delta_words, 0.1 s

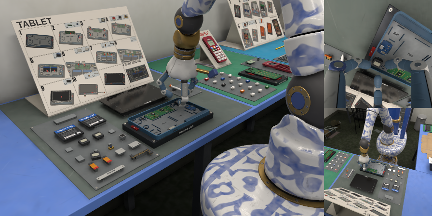R 47 384 828, -8 98 18, -77 5 -64, 35, tips 0 -26 132, 22 12 132, -22 13 133. Base. Camera 419, 0 45 89, 100 1 0

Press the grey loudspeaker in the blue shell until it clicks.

R up 13 away 6 tipaway 0 open 11t500493502i507505502m493504502 B500500500
